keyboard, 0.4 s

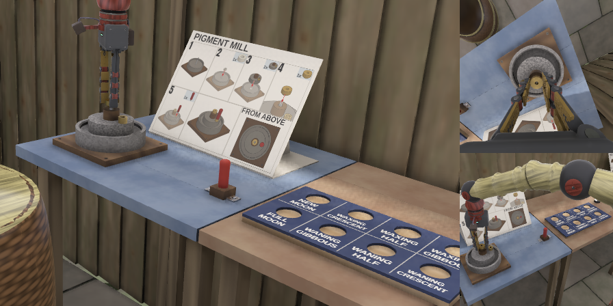R -252 416 1536, 0 100 0, -39 0 92, 28. Base. Camera 545, 3 33 94, 100 -8 0

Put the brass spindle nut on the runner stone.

> e46 x28
